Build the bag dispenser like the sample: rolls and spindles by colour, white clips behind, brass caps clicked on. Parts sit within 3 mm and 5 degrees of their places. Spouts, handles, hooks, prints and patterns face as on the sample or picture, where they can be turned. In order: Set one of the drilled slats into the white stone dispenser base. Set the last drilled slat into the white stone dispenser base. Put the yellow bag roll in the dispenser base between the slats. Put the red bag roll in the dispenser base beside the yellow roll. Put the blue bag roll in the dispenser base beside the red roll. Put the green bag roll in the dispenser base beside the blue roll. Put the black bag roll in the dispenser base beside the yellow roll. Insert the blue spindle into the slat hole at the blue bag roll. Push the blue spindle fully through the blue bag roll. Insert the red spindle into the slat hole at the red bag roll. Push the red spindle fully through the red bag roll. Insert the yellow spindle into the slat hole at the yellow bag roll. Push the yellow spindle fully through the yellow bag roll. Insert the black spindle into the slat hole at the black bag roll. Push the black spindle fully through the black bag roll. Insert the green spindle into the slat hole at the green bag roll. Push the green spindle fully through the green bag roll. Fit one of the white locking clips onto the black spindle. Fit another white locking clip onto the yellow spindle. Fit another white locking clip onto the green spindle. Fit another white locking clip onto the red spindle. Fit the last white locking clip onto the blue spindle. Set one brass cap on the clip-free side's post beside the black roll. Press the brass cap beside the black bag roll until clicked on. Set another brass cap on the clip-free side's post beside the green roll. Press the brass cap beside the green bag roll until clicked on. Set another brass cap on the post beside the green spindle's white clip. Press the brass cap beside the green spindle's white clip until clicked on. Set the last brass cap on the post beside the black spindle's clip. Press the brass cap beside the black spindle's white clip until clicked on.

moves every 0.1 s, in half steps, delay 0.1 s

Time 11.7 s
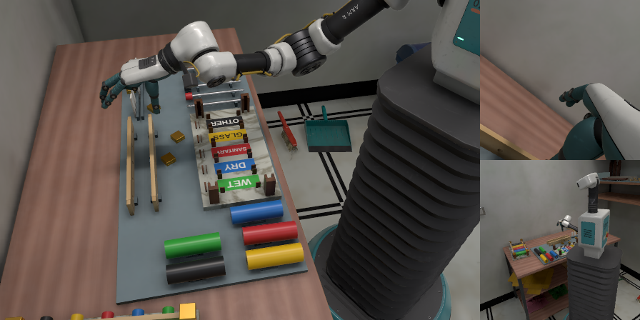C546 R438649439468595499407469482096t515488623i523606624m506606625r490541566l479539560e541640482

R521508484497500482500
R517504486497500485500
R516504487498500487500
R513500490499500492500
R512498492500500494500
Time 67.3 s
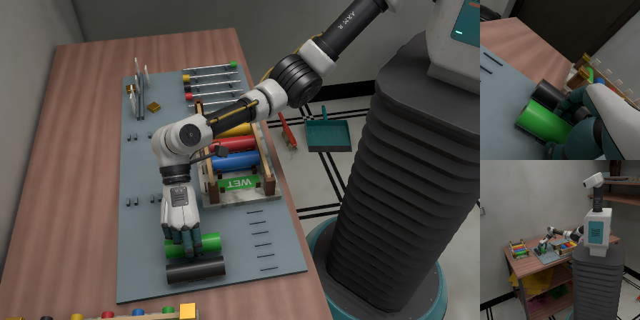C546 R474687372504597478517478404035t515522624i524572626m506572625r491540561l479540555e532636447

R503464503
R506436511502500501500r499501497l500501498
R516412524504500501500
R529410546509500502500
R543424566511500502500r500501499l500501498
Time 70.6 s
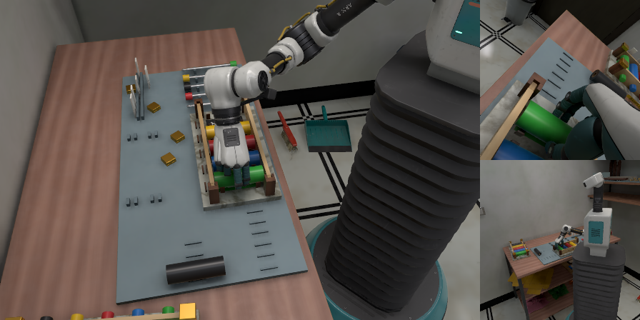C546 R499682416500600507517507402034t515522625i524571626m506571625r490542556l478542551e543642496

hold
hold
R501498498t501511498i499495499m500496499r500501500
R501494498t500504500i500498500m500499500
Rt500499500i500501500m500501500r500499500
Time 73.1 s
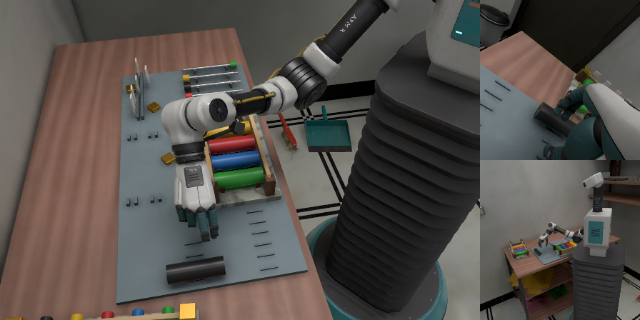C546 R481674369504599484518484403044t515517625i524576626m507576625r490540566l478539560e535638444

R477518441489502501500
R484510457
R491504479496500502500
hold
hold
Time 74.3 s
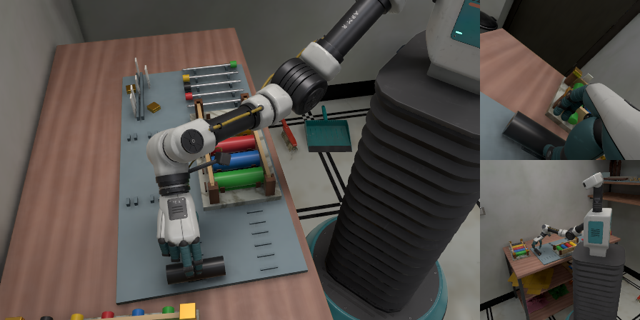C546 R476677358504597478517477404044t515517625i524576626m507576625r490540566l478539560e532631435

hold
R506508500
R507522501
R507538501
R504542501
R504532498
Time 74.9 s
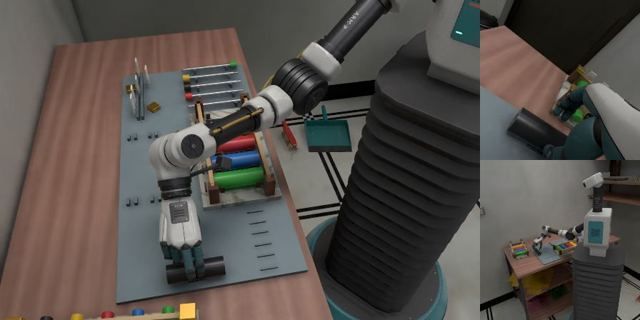C546 R476683358504597478517477404044t515517625i524576626m507576625r490540566l478539560e533630434

R503518500t500506500i500494500m500495500
R503506500
R503502503t500506500i500494500m500495500
Rt500502499i500497499m500499499
Rt500508498i499495499m500497499l501500499
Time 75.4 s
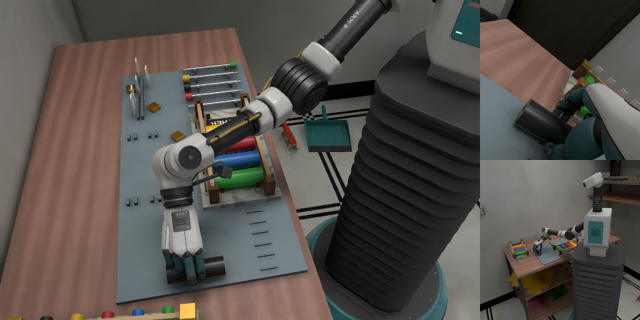C546 R476687357504597478517477404037t515520625i524572626m507572625r490540566l478539560e533630433

Rt501514497i499493498m500495498r500500497l501500497
Rt501516496i499492498m499493498
R503498500t501515497i499491498r500500497l501500497
Rr500500497l501500497
Rm500493498
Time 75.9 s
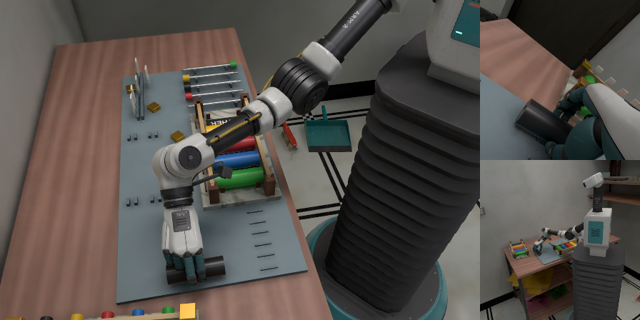C546 R476688357504597478517477404035t515522624i524572625m506572625r491540562l479539556e532629433

R503490500r500500497l500500498
R503476500r499500497l500500498
R503450500
R502422501r500501498l500501498
R504406501
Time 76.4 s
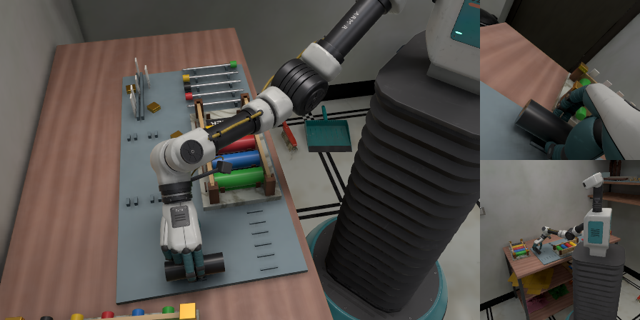C546 R476679357504597478517477404035t515522624i524571625m506572625r490540558l479540553e533631435

R504404501
R503416500r499501499l500501499
R503430500
R503454500
R503478500r500502499l500501499
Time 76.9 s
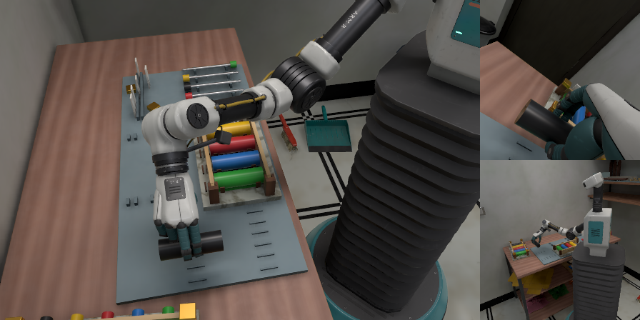C546 R476661357504597478517477404035t515522624i524571625m506572625r490541557l478541551e532631436

hold
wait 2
B500500499
B496500491
B490499476
B483499458
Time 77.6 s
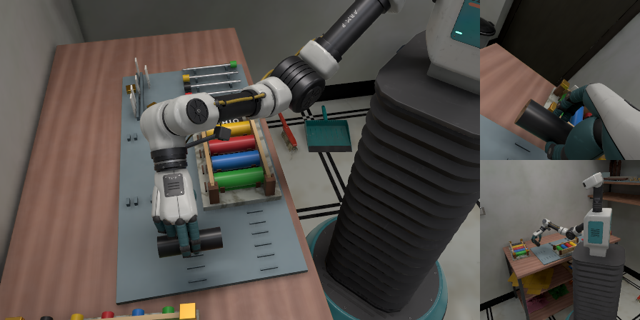C546 R475661360504597478516478404035t515522624i524571625m506572625r490543556l478542551e533631441

B478500444
B475500436
B473500433
B474500435
B477500443
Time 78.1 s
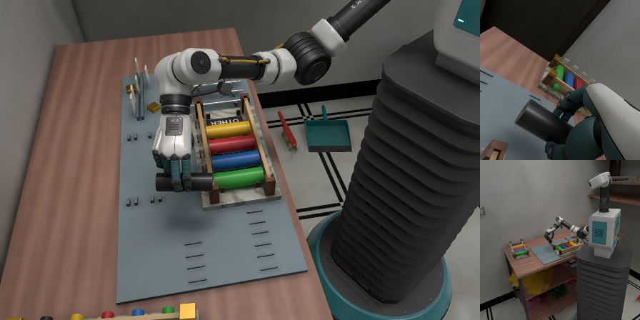C546 R470661409498597477492477403035t515522624i524571625m506572625r490543556l478542551e543631471

B482499455
B489499471
hold
hold
hold
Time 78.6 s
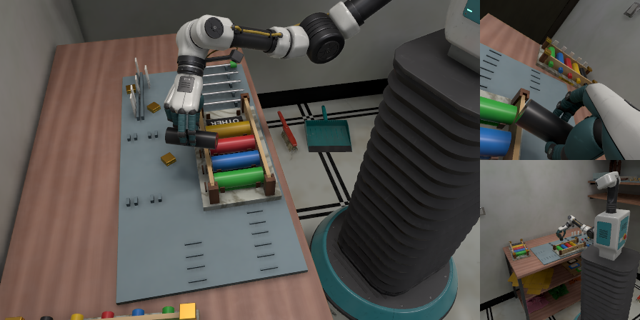C546 R471660428496597477483477404035t515522624i524571625m506572625r490543556l478542551e549630482

hold
hold
hold
hold
hold
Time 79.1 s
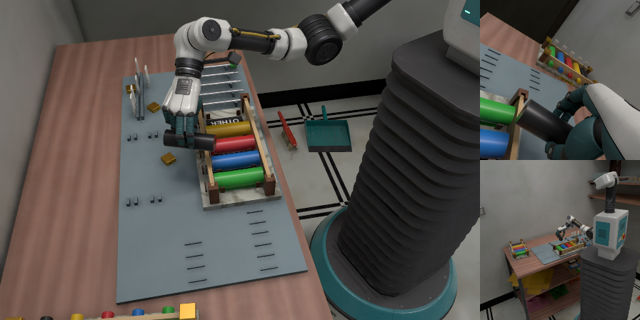C546 R471661427496597477483477404035t515522624i524571625m506572625r490543556l478542551e549630482

hold
hold
hold
R511498520500496500500
R519502543500490500500
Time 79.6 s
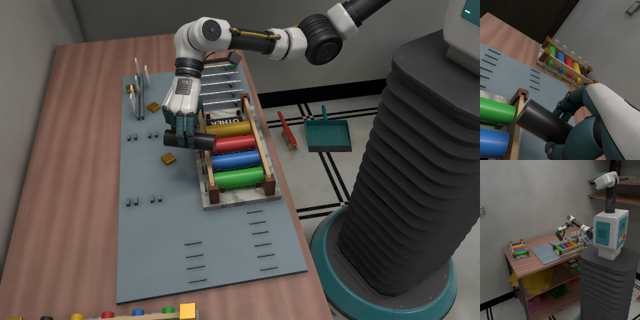C546 R471661428497597477484477404035t515522624i524571625m506572625r490543556l478542551e550631483

R528508569500486500500
R535510585500482500500
R540514598500480500500
R539512599500478500500
R542514599500478500500
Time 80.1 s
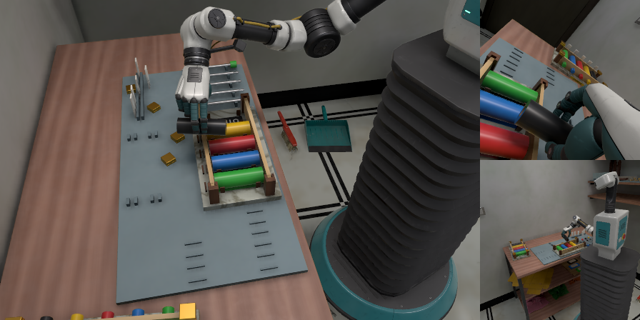C546 R478664446499597477497477403035t515522624i524571625m506572625r490543556l478542551e553634503

R540512598500478500500
R538512591501480498500
R530510579501482498500
R524508561501486498500
R519504543500490500500
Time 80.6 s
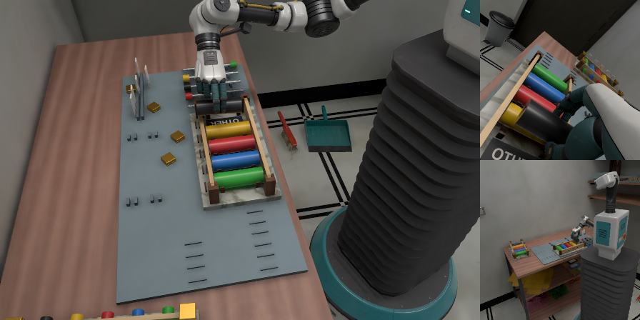C546 R487668469503598478514478404035t515522624i524571625m506572625r490543556l478542551e556632521

R513500522
hold
R503496500
hold
hold
R503504500
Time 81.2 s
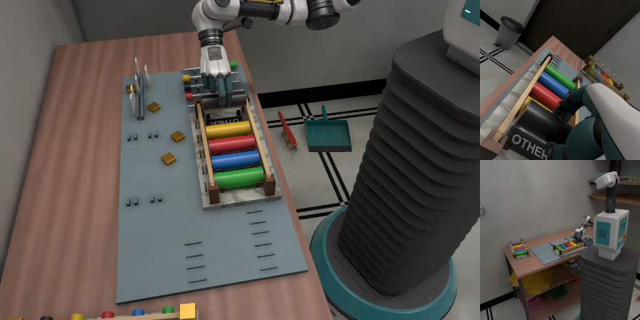C546 R489669473504597478517478404035t515522624i524571625m506572625r490543556l478542551e557631523

R503514500
R504530498t502515497
R504542498
R503550500
R503548500
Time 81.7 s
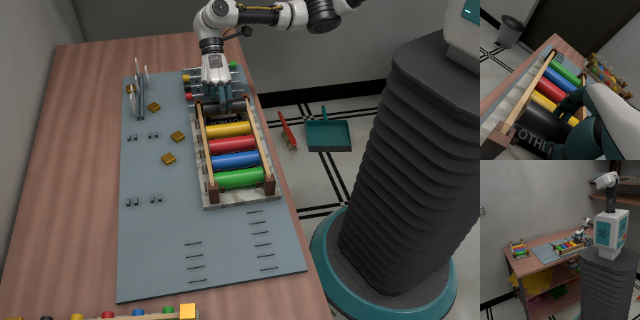C546 R489678473504597478517477404035t515522624i524571625m506572625r490543556l478542551e557633520

R503536500
R504522498
R503508500
R503500500
hold
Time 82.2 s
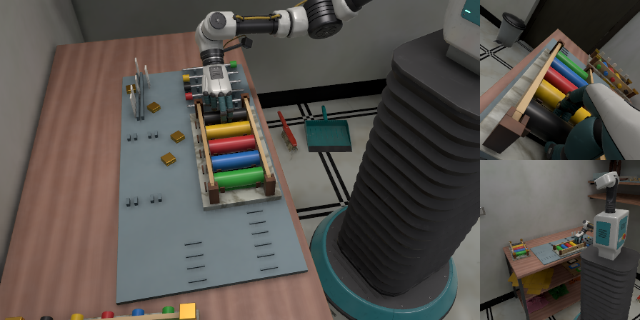C546 R489683473504597478517477404035t515522624i524571625m506572625r490543556l478542551e557634518

hold
R503496500t501507499i500496499m500497499
R503492500t501500500i500499500m500499500
Rt500498500i500502500m500502500
Rt500497500i500504500m500504500
hold
Rt500498500m500502500r500500501l500500501
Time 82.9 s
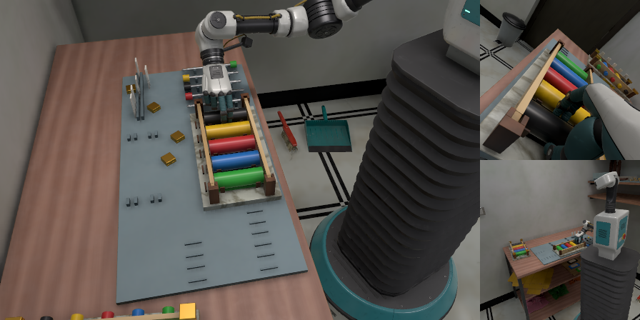C546 R489683473504597478517478404041t515519624i524574625m506575625r490543556l478542551e558634518

Rr500498504l500498504
Rr500499504l500499503
R503492500r500498506l500499504
R503472500l500500503
R503452500500506500500t500506500i500494500m500494500r500499506l501498505
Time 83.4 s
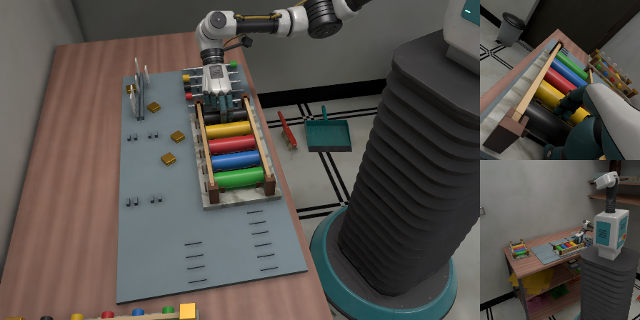C546 R489681473504597478517478404043t515518624i524576625m506576625r490540562l478540556e558634519

R500446506503522500500t500512500i500488500m500488500
R498456514503540500500t500512500i500488500m500488500
R499474520503556500500t500503500i500498500m500499500
R498488524504566501500t500507498i499496499m500497499r500500498l500501499
R496496523506572500500t500501500i500498500m500499500r500500499l500501500
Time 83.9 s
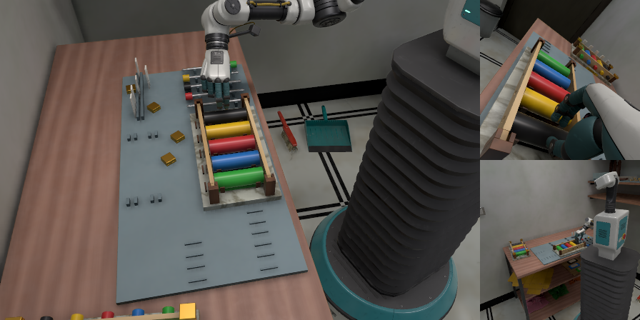C546 R488673477497598481482481404022t515529624i524565625m506566625r490540566l479539559e566631536

R495498522504572498500t500506499i499495499m500495499r500500499l500500499
R496498520504570498500t501509497i499494498m500494498r500500497l501500497
R493498520504570498500t500501500i500499500m500499500r500500501l501500501
R493498520503572497500t500503499i500499500m500499500r500501500l501500500
R492500522503572497500t499496501i501503501m500502501r500500502l500500502
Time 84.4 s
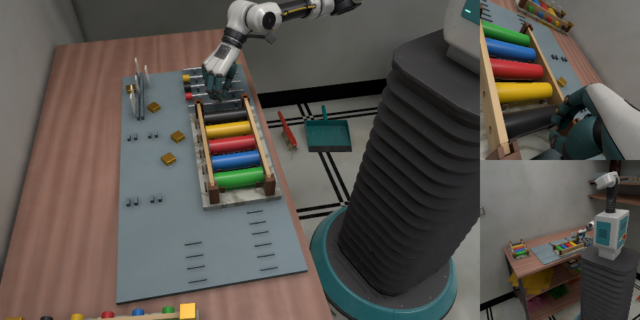C546 R486673483489599489429485431010t516535623i523560625m506561624r490540565l479539558e578633543

R492500522504572495500t499496502m500502501r500500501l500500501
R492500522504572495500
R492500522502572494500
R492500522502572494500t500499500
R490500523502574494500
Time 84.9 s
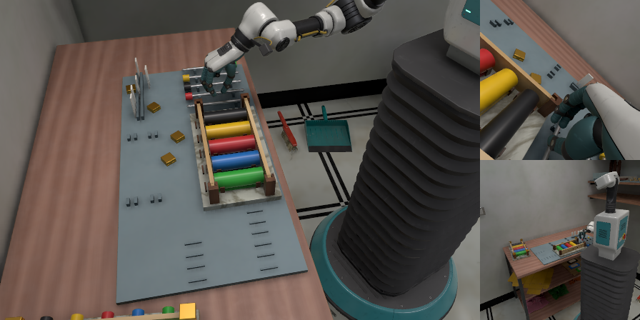C546 R483673490489599497402489485016t515531625i524562625m506563625r490540566l479539559e582645531

R490502523502574494500
R490502523501572493500
R492502525501572493500
R492500525500572494500
R493500523500572494500
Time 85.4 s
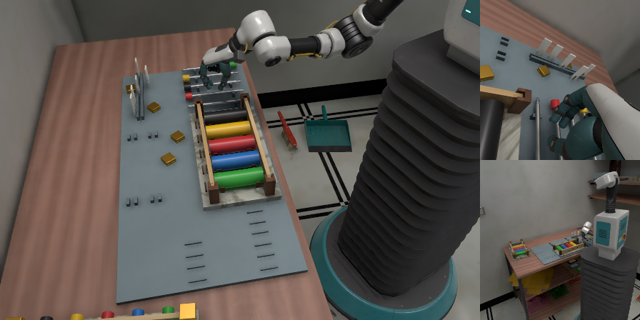C546 R481674496493600502409493540017t515531624i524562625m506563625r490540566l479539559e578650513

R492500522498572493500
R492500522497572495500
R492498525497572495500
R493500523497572495500
R495506522497566497500
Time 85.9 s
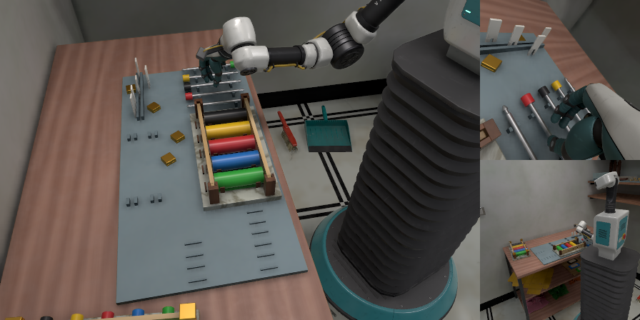C546 R478674503499600501455498589017t515531624i524562625m506563625r490540566l479539559e566646500

R496516520498556499500
R498526514498538499500
R499530507498520499500
R502522501500508500500
hold
